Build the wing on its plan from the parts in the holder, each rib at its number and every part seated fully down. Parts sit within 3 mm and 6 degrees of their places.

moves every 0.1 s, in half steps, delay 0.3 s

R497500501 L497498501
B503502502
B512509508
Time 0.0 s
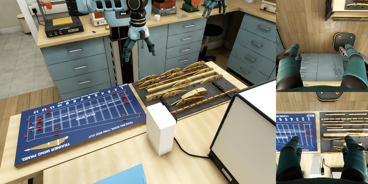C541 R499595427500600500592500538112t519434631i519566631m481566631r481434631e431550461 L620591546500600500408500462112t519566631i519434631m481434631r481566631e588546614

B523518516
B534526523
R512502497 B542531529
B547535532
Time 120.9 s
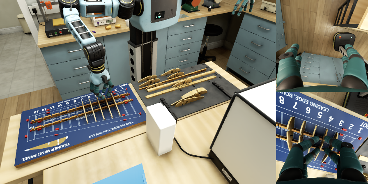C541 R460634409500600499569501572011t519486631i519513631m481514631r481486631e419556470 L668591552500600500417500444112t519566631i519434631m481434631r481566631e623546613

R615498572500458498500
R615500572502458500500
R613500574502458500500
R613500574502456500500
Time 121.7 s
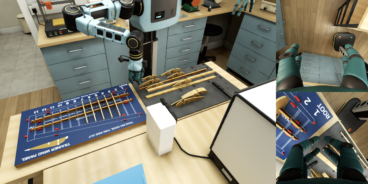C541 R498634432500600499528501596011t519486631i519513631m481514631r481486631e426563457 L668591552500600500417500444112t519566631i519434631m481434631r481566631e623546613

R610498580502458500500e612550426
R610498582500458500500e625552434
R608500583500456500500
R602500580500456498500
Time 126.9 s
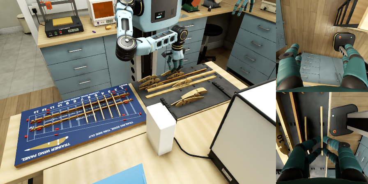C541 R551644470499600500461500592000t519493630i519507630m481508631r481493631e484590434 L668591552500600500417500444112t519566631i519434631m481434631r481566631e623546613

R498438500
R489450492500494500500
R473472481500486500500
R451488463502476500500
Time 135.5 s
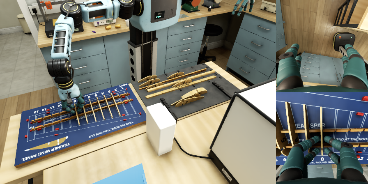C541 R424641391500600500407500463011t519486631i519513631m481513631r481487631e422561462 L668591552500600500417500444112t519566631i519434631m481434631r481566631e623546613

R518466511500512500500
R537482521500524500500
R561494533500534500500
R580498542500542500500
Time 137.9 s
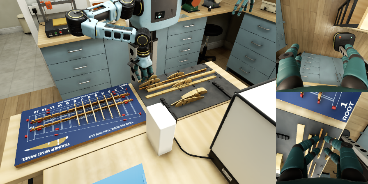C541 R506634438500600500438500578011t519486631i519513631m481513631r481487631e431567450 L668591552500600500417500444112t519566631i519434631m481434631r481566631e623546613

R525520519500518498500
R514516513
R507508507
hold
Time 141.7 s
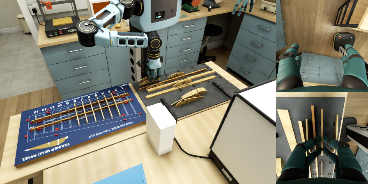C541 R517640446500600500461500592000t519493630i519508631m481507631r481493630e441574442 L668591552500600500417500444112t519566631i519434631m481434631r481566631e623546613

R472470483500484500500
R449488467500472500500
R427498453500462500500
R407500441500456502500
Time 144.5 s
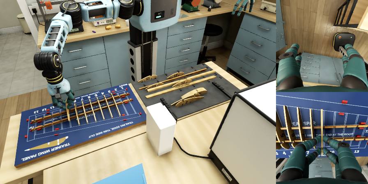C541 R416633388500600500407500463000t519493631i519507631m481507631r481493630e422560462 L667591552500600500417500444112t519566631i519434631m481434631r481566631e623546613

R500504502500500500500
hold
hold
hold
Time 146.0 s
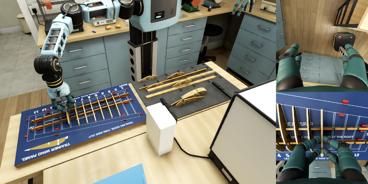C541 R416637387500600500408500461000t519493631i519507631m481507631r481493630e423561461 L667591552500600500417500444112t519566631i519434631m481434631r481566631e623546613

R502510502
R500512502
R500512502
R500512502
R500510502
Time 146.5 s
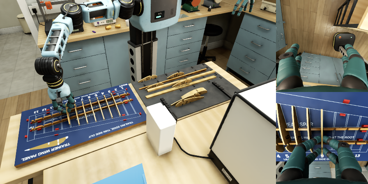C541 R416638387500600500408500461000t519493631i519507631m481507631r481493630e423561460 L667591552500600500417500444112t519566631i519434631m481434631r481566631e623546613

R500510502
R500510502
R500510502
hold
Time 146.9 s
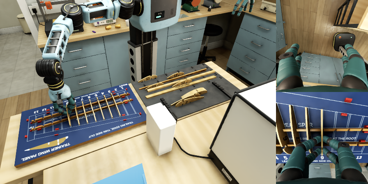C541 R416640387500600500408500461000t519493631i519507631m481507631r481493630e424562460 L667591552500600500417500444112t519566631i519434631m481434631r481566631e623546613

hold
hold
hold
Rt500506498i500489495m500491496r500509496
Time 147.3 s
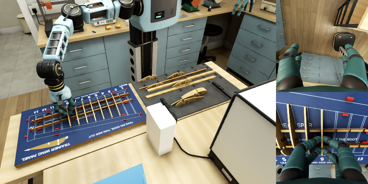C541 R416642387500600500408500461000t519493631i519507631m481507630r481493630e424562459 L668591552500600500417500444112t519566631i519434631m481434631r481566631e623546613

Rt501500500i500501500m500501500r500501500
Rt500498500i500502500m500502500r500498500
R500502502t500496500i500504500m500504500r500496500
Rt500496500i500504500m500504500r500495500
hold
Rt500498500i500503500m500502500r500498500
Rt500498500r500499500
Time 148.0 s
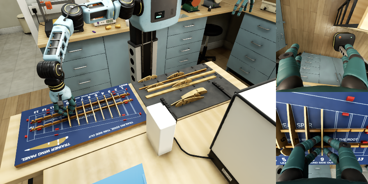C541 R416642387500600500408500461005t519490631i519511631m481510631r481490631e424562459 L668591552500600500417500444112t519566631i519434631m481434631r481566631e623546613

Rm500501500
Rr500499500
R500496502
R500490502
R500480502
R500470502
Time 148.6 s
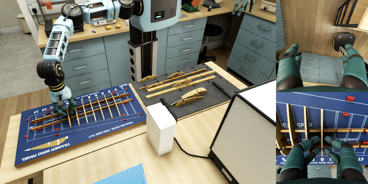C541 R416642387500600500408500461012t519486631i519514631m481514631r481487631e424562459 L668591552500600500417500444112t519566631i519434631m481434631r481566631e623546613

R500464502
R500462502
R509470506502504500500
R526482513502512500500e489502514
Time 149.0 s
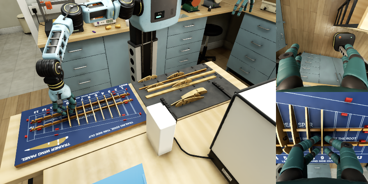C541 R416639387500600500408500461012t519486631i519514631m481514631r481486631e423561460 L667591552500600500417500444112t519566631i519434631m481434631r481566631e623546613

R551494521500522500500e488496520
R576498531500530500500e485494528
R597498539500534500500e487486526
R610498545500536498500e490486521
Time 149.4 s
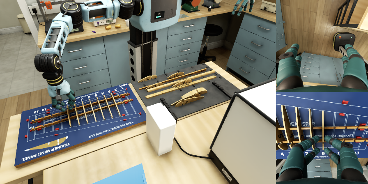C541 R417634388500600500407500464012t519486631i519514631m481514631r481486631e422560462 L667591552500600500417500444112t519566631i519434631m481434631r481566631e623546613

R618498548500536498500e494490513
R619500549500538498500e497494508
R621500549500538498500
R621500549500538498500
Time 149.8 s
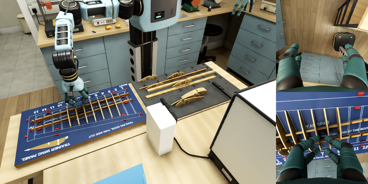C541 R432634394499600500402499482012t519486631i519514631m481514631r481486631e420559466 L667591552500600500417500444112t519566631i519434631m481434631r481566631e623546613

R621498549502536498500
R621498549502536498500
R621500549502536498500
R621500549500538498500
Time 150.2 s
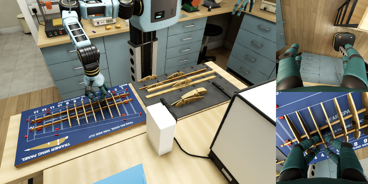C541 R453634402499600500400499504012t519486631i519514631m481514631r481486631e420558467 L668591552500600500417500444112t519566631i519434631m481434631r481566631e623546613

R620500547500538498500
R622500547500538498500
R619500549500538498500
R619498549500536498500
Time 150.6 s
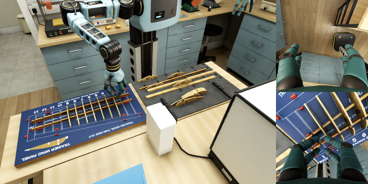C541 R474634410499600500403499525012t519486631i519514631m481514631r481486631e422560462 L668591552500600500417500444112t519566631i519434631m481434631r481566631e623546613

R619498549500536498500
R620498547500536498500e568538434
R619500549500538498500e578532434
R619500549500538500500e588536436
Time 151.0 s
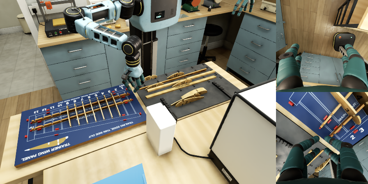C541 R495634418500600500411500546012t519486631i519514631m481514631r481486631e428565453 L668591552500600500417500444112t519566631i519434631m481434631r481566631e623546613

R619498549500538500500e593536441
R620498547500538498500e604536447
R620498547500538498500
R618500548500536498500
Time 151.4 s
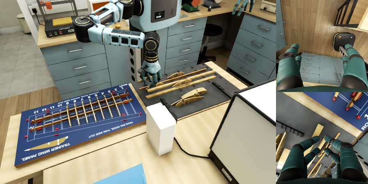C541 R515634426500600500423500564012t519486631i519514631m481514631r481486631e441571442 L668591552500600500417500444112t519566631i519434631m481434631r481566631e623546613

R614500548500536498500
R606498544500536498500
R595498539498534498500
R580498532498528498500
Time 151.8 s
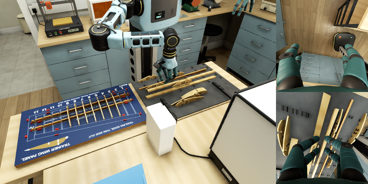C541 R536634434500600500439499579012t519486631i519514631m481514631r481486631e460577433 L668591552500600500417500444112t519566631i519434631m481434631r481566631e623546613

R564506527500520498500
R549516523
R534520516
R523518510
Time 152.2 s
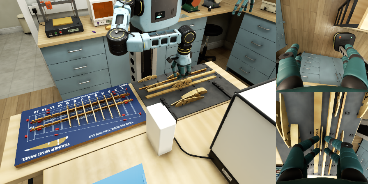C541 R555634441500600500458500591012t519486631i519514631m481514631r481486631e481582431 L668591552500600500417500444112t519566631i519434631m481434631r481566631e623546613

R513512506
hold
hold
hold
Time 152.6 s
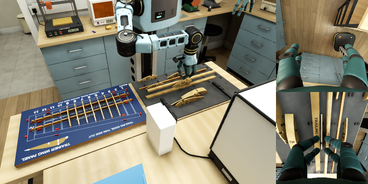C541 R561637443500600501461499592012t519486631i519514631m481514631r481486631e486583431 L668591552500600500417500444112t519566631i519434631m481434631r481566631e623546613

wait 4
R494500499
hold
hold
hold
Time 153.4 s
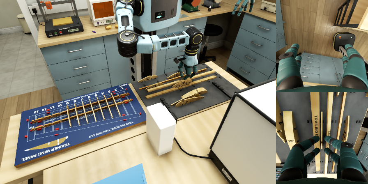C541 R562638444500600500460500592012t519486631i519514631m481514631r481486631e486584432 L668591552500600500417500444112t519566631i519434631m481434631r481566631e623546613

hold
R498508500
R496518499
R496528499500502500500
R496532499
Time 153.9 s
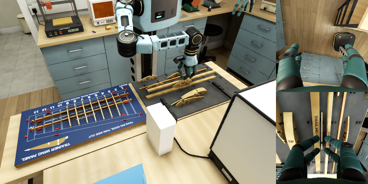C541 R562638444500600500460500592012t519486631i519514631m481514631r481486631e486584432 L668591552500600500417500444112t519566631i519434631m481434631r481566631e623546613

R496530501
R498524502
R498516502
hold
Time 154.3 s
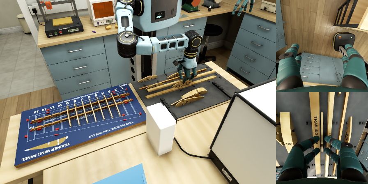C541 R562642443500600501461500592012t519486631i519514631m481514631r481486631e486585432 L668591552500600500417500444112t519566631i519434631m481434631r481566631e623546613

hold
hold
hold
R498498500t500505500i500494500m500495500r500505500
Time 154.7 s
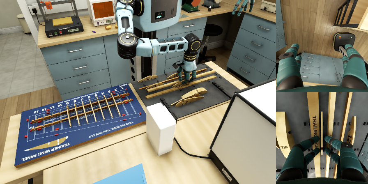C541 R562645443500600500461500592012t519486631i519514631m481514631r481486631e486587432 L668591552500600500417500444112t519566631i519434631m481434631r481566631e623546613

hold
Rt500505500i500494500
Rt500505500i500494499m500495500r500505500
Rt500501500i500498499m500495500r500505500
Rt500501500i500497499m500499500r500501500
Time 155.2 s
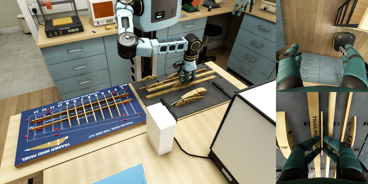C541 R562645443500600500461500592003t519490631i519510632m481510631r481490631e486587432 L668591552500600500417500444112t519566631i519434631m481434631r481566631e623546613

Rt500506497i500490496m500492496r500507496
Rt500511495i500483492m500485492r500514492
Rt500514493i500479489m500481489r500519489
Rm500482490r500518490
Rt500512494
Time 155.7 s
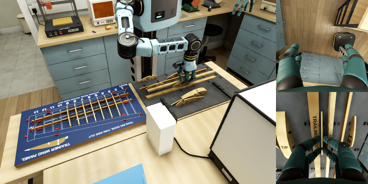C541 R562645443500600500461500592000t519492631i519508631m481508631r481492631e486586432 L668591552500600500417500444112t519566631i519434631m481434631r481566631e623546613

Rm500483491
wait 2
R496494501
R496484501
R498466500
R498448500
R498438500
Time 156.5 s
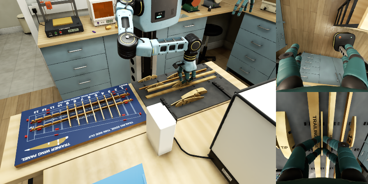C541 R562645443500600501461500592000t519493631i519507631m481507630r481493630e486586432 L668591552500600500417500444112t519566631i519434631m481434631r481566631e623546613

R498436502
R486448498500494500500
R467470488500486500500
R443488478500478500500
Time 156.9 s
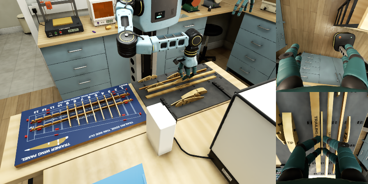C541 R562638443500600500461500592000t519493631i519507631m481507630r481493630e486584432 L668591552500600500417500444112t519566631i519434631m481434631r481566631e623546613

R418496470500470500500
R395500462500466500500
R382500455500464500500
R372500454500464502500
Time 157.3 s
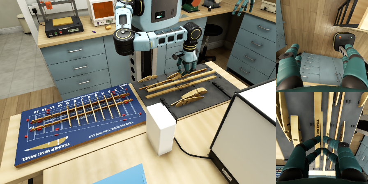C541 R558631442501600500455500589000t519493631i519507631m481507630r481493630e482581431 L668591552499600500417500444112t519566631i519434631m481434631r481566631e623546613

R370498452500462502500
R370500452500462502500
R370500451500462502500
R370500453500464502500
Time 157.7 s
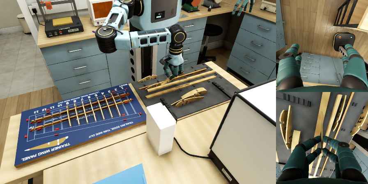C541 R539631434501600500438500578000t519493631i519507631m481507630r481493630e462578433 L668591552500600500417500444112t519566631i519434631m481434631r481566631e623546613

R370498451500464500500
R370500453500462500500
R370500451500462502500
R370500451500462502500
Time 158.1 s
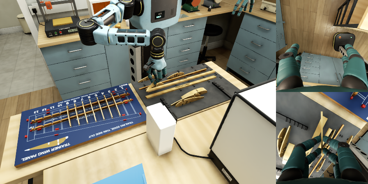C541 R517631426501600500422500563000t519493631i519507631m481507630r481493630e442572441 L668591552499600500417500444112t519566631i519434631m481434631r481566631e623546613

R370498451500462502500
R370498451498462500500
R370498453498462500500e464476555
R370498453498464502500
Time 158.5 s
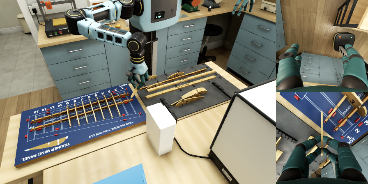C541 R495631418501600501410500544000t519493631i519507631m481507630r481493630e428564453 L668591552500600500417500444112t519566631i519434631m481434631r481566631e623546613

R370498451500464502500
R370500451500462502500
R370500451500462500500
R372500454498462500500
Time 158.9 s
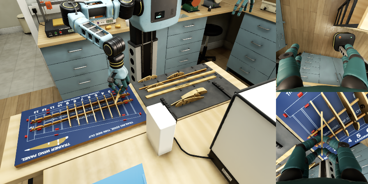C541 R473631409501600500403501523000t519493631i519507631m481507630r481493630e422559463 L668591552500600500417500444112t519566631i519434631m481434631r481566631e623546613

R372498454498462502500
R372498454498462502500
R372500452500462502500
R376500452500462502500
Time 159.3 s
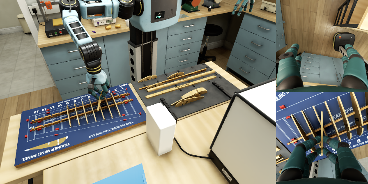C541 R451631400501600501400501501000t519493631i519507631m481507630r481493630e420557467 L668591552500600500417500444112t519566631i519434631m481434631r481566631e623546613

R384500456498462502500
R399498462498466502500
R414498469498472502500
R431504474500480502500
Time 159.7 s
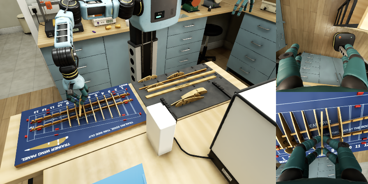C541 R429631392501600501402501479000t519493631i519507631m481507630r481493630e420558465 L668591552500600500417500444112t519566631i519434631m481434631r481566631e623546613

R447514479
R462522485
R473524489
R485522495
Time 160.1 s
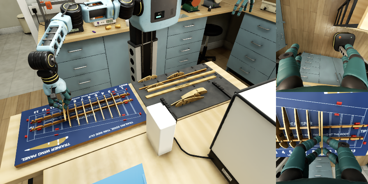C541 R413631386501600501407501463000t519493631i519507631m481507630r481493630e424561460 L667591552500600500417500444112t519566631i519434631m481434631r481566631e623546613

R494516497
R498510502
hold
hold
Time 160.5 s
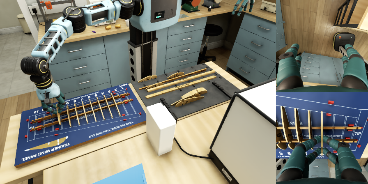C541 R407636384501600501408501461000t519493631i519507631m481507630r481493630e427564455 L667591552500600500417500444112t519566631i519434631m481434631r481566631e623546613

hold
hold
hold
hold
hold
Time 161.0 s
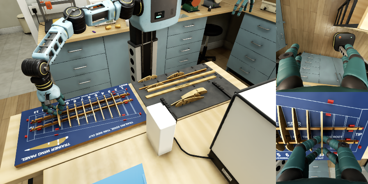C541 R407637384500600501408500461000t519493631i519507631m481507630r481493630e427565455 L667591552500600500417500444112t519566631i519434631m481434631r481566631e623546613

R504498503
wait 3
R500500502498500500500
R499502504
R499506504
R499510504498500500500
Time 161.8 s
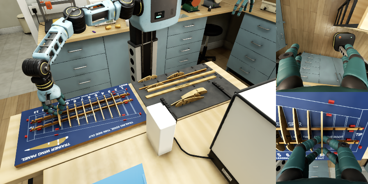C541 R407637384500600501408500461000t519493631i519507631m481507630r481493630e427564455 L667591552500600500417500444112t519566631i519434631m481434631r481566631e623546613

R499512504
R500512502
R500510502
R500510502
